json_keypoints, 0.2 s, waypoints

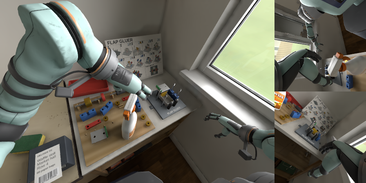R 235 -466 819, 17 -1 -98, 98 -8 18, 64, tips 13 1 105, 18 78 105, 4 77 105. L 383 -112 1021, 34 -26 -90, 61 79 0, 63, tips 13 -1 104, 18 -77 105, 3 -78 105. Base. Head -22 36. Camera 201 -35 1259, 58 -30 -76, -36 -93 9
{"right": {"points": [213.9, -464.4, 936.8, 193.5, -462.7, 811.3, 276.1, -469.7, 826.1], "thumb": [12.8, 0.8, 104.5], "index": [17.7, 77.7, 105.2], "middle": [3.6, 77.5, 105.3]}, "left": {"points": [341.9, -80.6, 1129.8, 408.1, -78.8, 1021.4, 357.0, -144.8, 1021.2], "thumb": [12.8, -1.4, 104.4], "index": [18.1, -77.4, 105.2], "middle": [3.2, -77.7, 105.5]}, "base": [0.0, 0.0, 0.000], "head": [-0.383, 0.627]}

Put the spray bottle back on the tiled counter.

{"right": {"points": [214.1, -464.4, 936.8, 193.8, -462.7, 811.3, 276.3, -469.6, 826.0], "thumb": [12.7, 0.5, 104.9], "index": [18.2, 77.8, 105.2], "middle": [3.3, 76.9, 105.8]}, "left": {"points": [342.3, -80.9, 1122.2, 408.5, -79.3, 1013.7, 357.1, -145.5, 1013.8], "thumb": [12.8, -1.3, 104.4], "index": [18.1, -77.6, 105.2], "middle": [3.2, -77.9, 105.5]}, "base": [0.1, -0.2, 0.000], "head": [-0.381, 0.628]}
